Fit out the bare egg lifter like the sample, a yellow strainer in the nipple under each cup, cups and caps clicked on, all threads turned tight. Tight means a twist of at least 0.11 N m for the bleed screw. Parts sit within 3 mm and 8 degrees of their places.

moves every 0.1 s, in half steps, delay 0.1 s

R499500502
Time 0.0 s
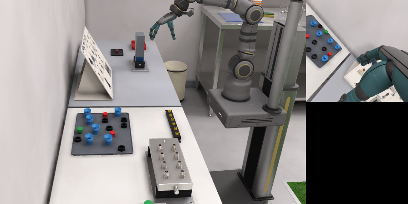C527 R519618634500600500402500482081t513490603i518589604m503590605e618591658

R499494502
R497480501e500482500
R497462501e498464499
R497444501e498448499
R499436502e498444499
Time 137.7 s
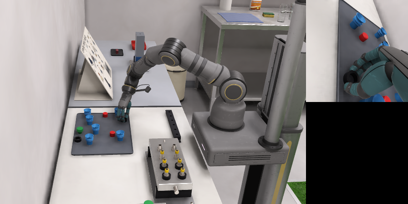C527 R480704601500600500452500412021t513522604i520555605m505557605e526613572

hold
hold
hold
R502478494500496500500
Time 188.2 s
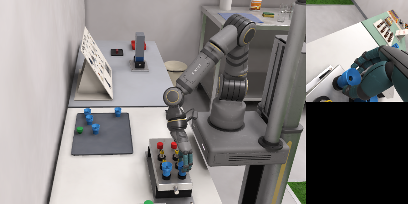C527 R535677482500600500525500403033t512516605i521563606m505562605e576580538

R458450547500512500500t501497500i499502500m500503500
R433450573498520499500
R413462596498524499500
R403472606500526500500i500501500
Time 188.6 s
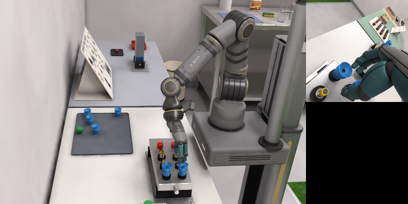C527 R529670488500600500520500402040t513513605i520565606m505566605e576578545

R400482609500528500500
R400488611502528501500
R400494611502528501500
R400498611502526501500
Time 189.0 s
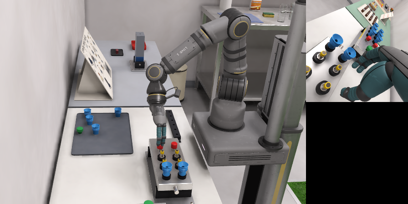C527 R514666505500600499504499400042t513512605i520566606m505567605e573578547

R398502608500526500500
R398506608500526500500e430536457
R398510610500528500500
R400514611500528500500
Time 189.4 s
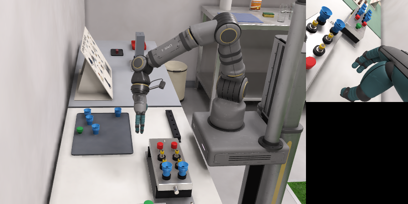C527 R497666523500600500489500401042t513512605i520566606m505567605e564581542

R400518609500528500500
R402522609500526500500
R403528608501526503500
R403534606501526503500
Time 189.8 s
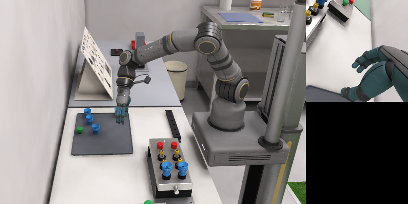C527 R481668541501600500474500403042t513512605i520566606m505567605e550590539

R404542604499528502500
R406550602500528500500
R412564598500528500500
R419574590501526503500
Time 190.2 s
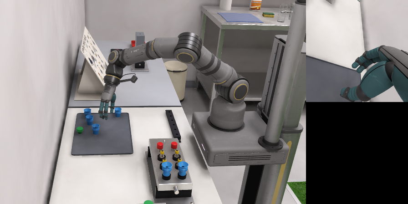C527 R465675558501600500460500408042t513512605i520566606m505567605e535601545

R436578570501522503500
R455572549499518502500
R475550526
hold
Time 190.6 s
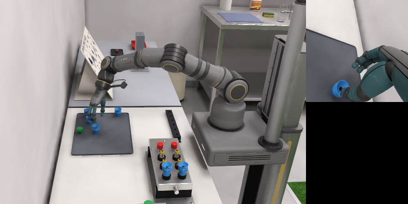C527 R454687571501600500448500414042t513512605i520566606m505567605e525614554

hold
hold
hold
R497512501
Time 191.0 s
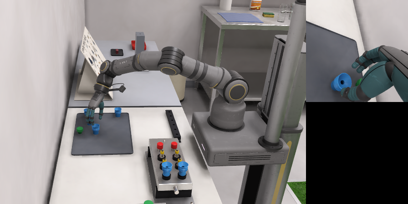C527 R452690572500600499446500416042t513512605i520566606m505567605e524616555

R497526501
R497536501
R499536502t500503500i500497500m500497500
R500530500t500505500i500495500m500495500
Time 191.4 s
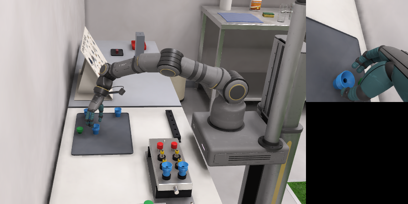C527 R452694572500600500446500416042t513512605i520566606m505567605e523618556

R500522500t500505500i500495500m500495500
Rt500505500i500494500m500495500
Rt500504500i500494500m500495500
Rt500504500i500494500m500495500
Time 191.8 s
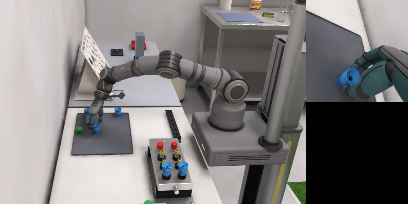C527 R452698572500600500446500416030t513517605i520560606m505561605e522620556

Rt500499500i500499500m500494500
Rt500504499i500498499m500499499
Rt501510498i499496499m500497499
Rt501516496i499493498m500496497
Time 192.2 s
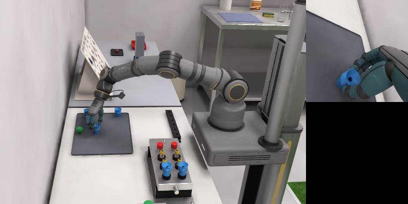C527 R452698572500600500446500416028t513517605i520558605m505558606e522620556

Rm500494498
R503486499t501514497i499492498m500493498
R506464495500496500500
R518434483500490500500
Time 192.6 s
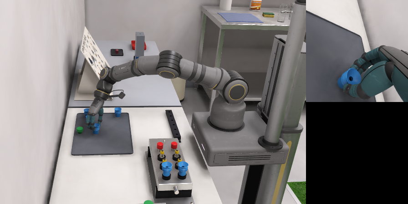C527 R452697572500600500446500416026t513519604i520558605m505558605e523620556

R534410467500484500500
R554400448500478500500
R570402432500474500500e557418445
R582416419500472500500
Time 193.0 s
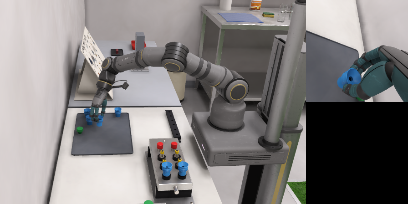C527 R458683566500600500454500411026t513519604i520557605m505558605e527611552

R591428413501472498500
R594442408501472498500
R599452406501472498500
R601462402499472497500
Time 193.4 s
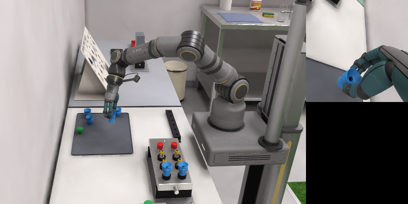C527 R472672552499600500468500405026t513519604i520557605m505558605e539597543

R603468401499472497500
R603476401499472497500
R604482399500472500500
R604488399500472500500
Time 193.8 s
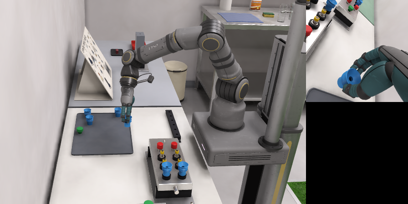C527 R489667536500600500483500401026t513519604i520557605m505558605e554586540

R604494399500472500500
R603500401499472497500
R603506401499472497500
R594512410499476497500
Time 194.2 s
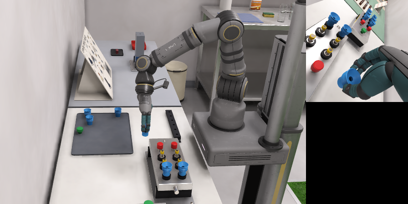C527 R506666519499600500499500400026t513519604i520557605m505558605e569579545

R578518426500480500500
R554518450500486500500
R530512472
R512506489
